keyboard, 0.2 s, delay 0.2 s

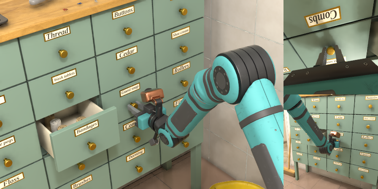R -84 924 1485, -61 0 80, -80 0 -61, 26. Camera 962, -3 51 86, 100 6 0

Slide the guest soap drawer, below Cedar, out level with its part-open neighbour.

> d8 s11 x26
